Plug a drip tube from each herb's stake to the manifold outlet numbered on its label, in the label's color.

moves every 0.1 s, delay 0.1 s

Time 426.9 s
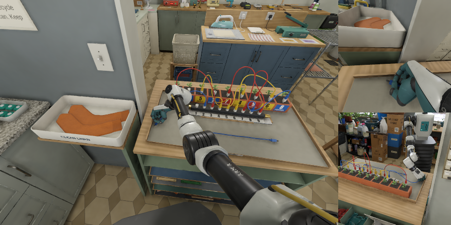C546 R481656380478590461417504556000t518540606i520551607m507543574r490540566l478539559e523601310 E487545

R500508497t499491502i498512501
R500510497t499490504i498512502
Rt498490504i498513504
R499509497t498491504i498514505
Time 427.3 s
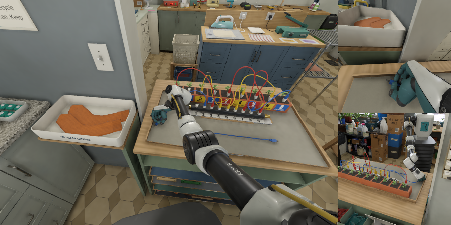C546 R481657380478590461417504556000t519536603i519555604m507543574r490540566l478539559e523600310 E487545

Rt499496501i498514505
Rt500501499i497515505
Ri496515506
Rt500505499i497511505
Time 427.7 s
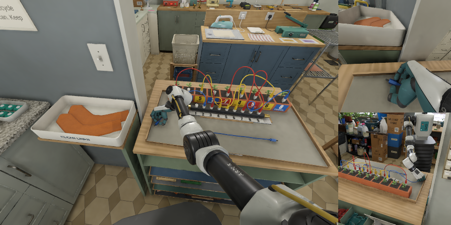C546 R481657381477590462417503556007t517528607i519558604m507543574r490540566l478539559e523601310 E487545

R496507498t500505500i498506504
Rt500505500i499505504
Rt500504500
Rt500502499i499503503
